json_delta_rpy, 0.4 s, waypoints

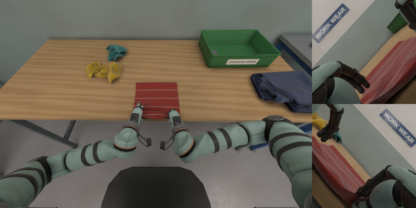R 415 -70 24, 54 6 -84, 83 10 54, 0, tips 13 31 106, 20 43 106, 2 43 108. L 425 72 32, 54 -6 -84, -83 10 -55, 31, tips 13 -17 105, 18 -61 105, 3 -61 105. Base. Head 0 48. Camera 146 0 535, 55 0 -84, 0 -100 0

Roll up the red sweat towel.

{"right": {"position": {"x": 0.2, "y": -0.1, "z": -0.1}, "thumb": {"thumb_x": 1.7, "thumb_y": 24.4, "thumb_z": -9.1}, "index": {"index_x": -3.4, "index_y": -12.3, "index_z": -5.2}, "middle": {"middle_x": 1.6, "middle_y": -10.3, "middle_z": -5.6}}, "left": {"position": {"x": -4.0, "y": 1.1, "z": -3.3}, "rotation": {"roll": 0.0, "pitch": 0.1, "yaw": -0.5}, "grip": 0.22, "thumb": {"thumb_x": 0.1, "thumb_y": -7.6, "thumb_z": 0.1}, "index": {"index_x": 0.0, "index_y": 9.4, "index_z": 0.1}, "middle": {"middle_x": 0.0, "middle_y": 6.2, "middle_z": 1.0}}, "base": {"forward": -0.1, "left": 0.0, "turn_left": 0.0}, "head": {"pan": -0.1, "tilt": 0.0}}
